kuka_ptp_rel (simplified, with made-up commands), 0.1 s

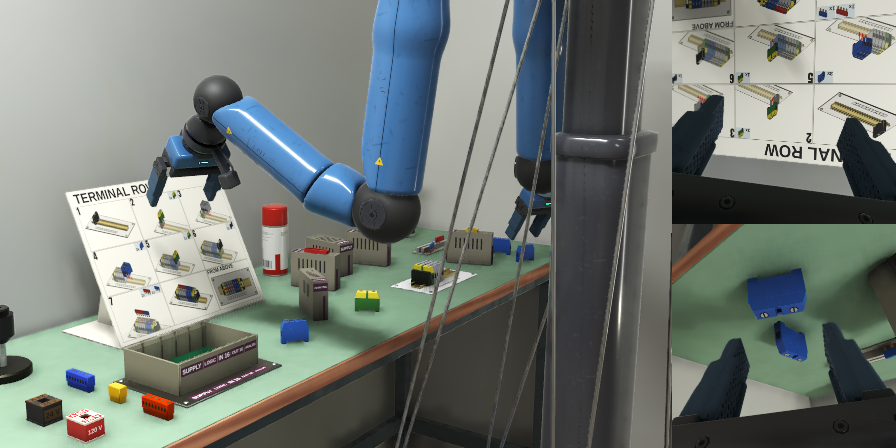R joints 75 6 88 25 -74 -53, 291 -643 70, 49 -22 -85, 42 91 1, 62. L joints 9 -1 125 19 -86 -24, 532 216 248, 63 -23 -74, 34 94 0, 94. Torso joints 677. Base. Camera -564 1248 490, 59 -79 -20, -80 -60 0

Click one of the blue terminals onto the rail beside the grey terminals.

R: PTP_REL {A1 -0.22, A2 -0.02, A3 -0.54, A4 -0.42, A5 0.73, A6 -0.09}
